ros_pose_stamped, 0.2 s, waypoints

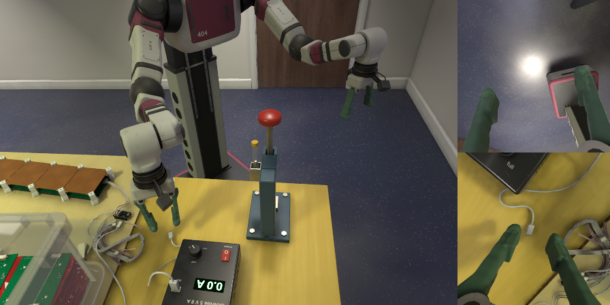R 553 -460 59, 11 -4 -99, -34 -94 0, 35. L 562 212 80, 0 0 -100, 0 -100 0, 100. Camera 1034 -562 609, -66 41 -63, 58 81 -9
right_pose: {position: {x: 0.5526, y: -0.4596, z: 0.0594}, orientation: {x: 0.983, y: -0.175, z: 0.060, w: 0.010}}
right_gripper: {position: 0.0353}
left_pose: {position: {x: 0.5621, y: 0.2121, z: 0.0795}, orientation: {x: -1.000, y: 0.001, z: 0.000, w: 0.000}}
left_gripper: {position: 0.1000}

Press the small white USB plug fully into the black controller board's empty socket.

right_pose: {position: {x: 0.5518, y: -0.4600, z: 0.0541}, orientation: {x: 0.983, y: -0.175, z: 0.060, w: 0.010}}
left_pose: {position: {x: 0.5623, y: 0.2120, z: 0.0744}, orientation: {x: -1.000, y: 0.000, z: 0.000, w: 0.000}}
